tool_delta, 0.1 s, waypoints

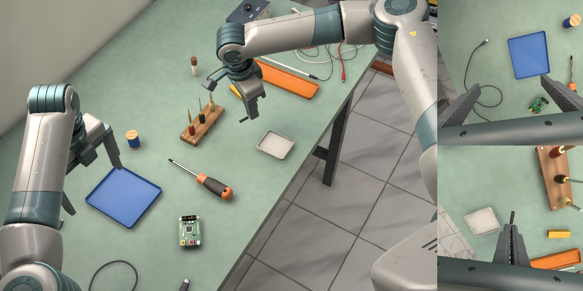R 27 976 838, 16 98 8, -45 0 89, 3. L -321 879 568, 0 100 0, 61 0 79, 128. Camera 1056, -5 80 60, 100 6 0

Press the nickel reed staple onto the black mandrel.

R511509462491473469501 L499500499500500500500
